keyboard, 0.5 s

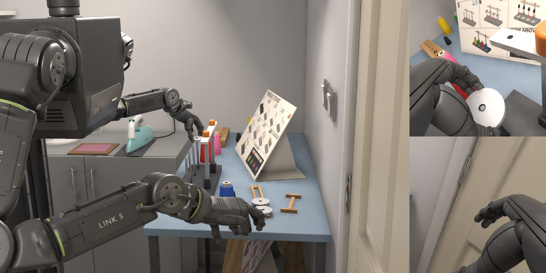R 53 415 842, 26 88 39, 94 -32 10, 68, tips 12 -1 105, 20 80 105, 5 80 105, -8 34 55, -18 33 50. L -42 449 1692, 25 96 -13, -48 0 -88, 49, tips 12 -7 104, 20 -68 105, 5 -68 105, -9 -36 47, -18 -35 42. Base. Camera 1449, -1 25 97, 100 3 0

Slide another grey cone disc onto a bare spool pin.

L> a1 f3 s1 x15
